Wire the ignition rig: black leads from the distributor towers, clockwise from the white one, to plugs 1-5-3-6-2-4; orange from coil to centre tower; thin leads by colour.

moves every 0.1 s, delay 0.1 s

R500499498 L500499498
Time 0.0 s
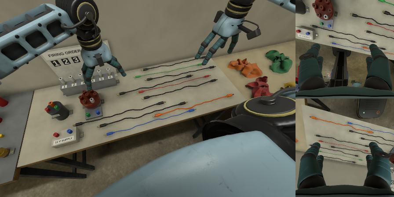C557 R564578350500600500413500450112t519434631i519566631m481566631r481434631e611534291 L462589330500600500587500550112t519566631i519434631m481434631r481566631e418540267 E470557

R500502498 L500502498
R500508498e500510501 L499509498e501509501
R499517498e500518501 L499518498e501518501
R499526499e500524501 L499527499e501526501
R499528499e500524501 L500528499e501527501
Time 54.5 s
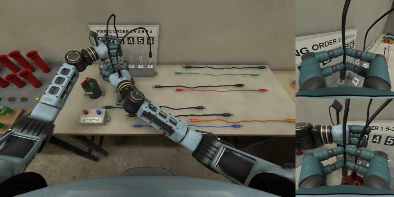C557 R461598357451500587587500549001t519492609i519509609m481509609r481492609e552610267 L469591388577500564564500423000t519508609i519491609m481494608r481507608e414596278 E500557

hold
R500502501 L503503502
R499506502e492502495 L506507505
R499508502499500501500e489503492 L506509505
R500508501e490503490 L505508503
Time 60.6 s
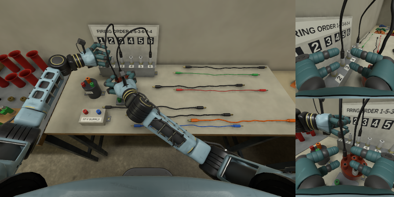C557 R469604344452525584587500549022t519481609i519519609m481519609r481481609e558614260 L456599379584513553554500416021t519519609i519482609m481481609r481518609e405594273 E500557

R537499480481493488500e529491516 L490510467490509518500
R542500480481491487500 L492512464490508519500
R546501480482490487500 L495514462490507520500e474479487
R550502481483489487500 L497515461491507520500
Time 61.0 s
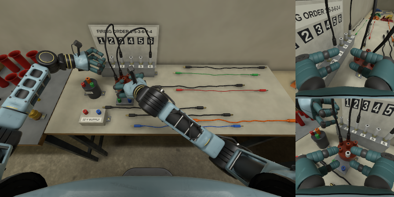C557 R480605337451550572583500556022t519481609i519519609m481519609r481481609e568611265 L451603368584535542544500410021t519519609i519482609m481481609r481518609e396588269 E500557

R553503483484488487500 L501515461491508520500
R557504484484487487500 L505514462492508520500
R559506486485486487500 L510512463492508519500
R562508488487485486500 L514511464493508519500
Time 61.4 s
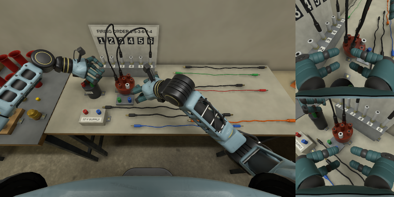C557 R497607331452569554574500567022t519481609i519519609m481519609r481481609e581607267 L451609355576558530537501407021t519519609i519482609m481481609r481518609e389582264 E500557

R564509490488484486500e545477497 L519510464494509518500
R566511492489483487500e548471495 L522510466494509518500
R567512493490482487500e547469493 L525510467495509518500
R567513493491482487500 L527510468495508518500
